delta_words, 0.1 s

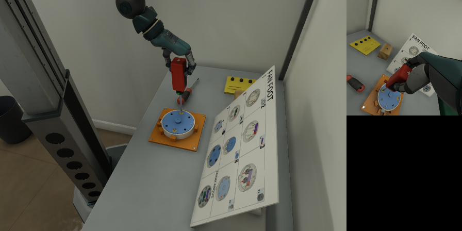R -2 395 593, 4 99 10, 93 0 -37, 37, tips 16 19 124, 24 71 126, 6 72 125. Base. Camera 632, -4 71 70, 100 5 0

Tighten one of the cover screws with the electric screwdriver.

R down 2 tipaway 0 close 15t501514497i499493499m500494499 B500500500
